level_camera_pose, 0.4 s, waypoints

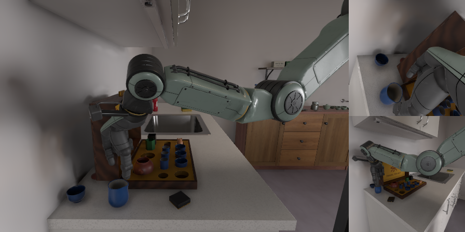R -150 238 435, 0 100 0, -66 1 75, 45, tips 20 12 149, 19 100 150, 8 53 89, -13 49 80. Base. Camera 354, 0 23 97, 100 0 0
R463560359500600500434501575045t500500500i500500500m500500500r500500500 B500500500

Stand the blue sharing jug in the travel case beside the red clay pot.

R461571359500600500441500581045
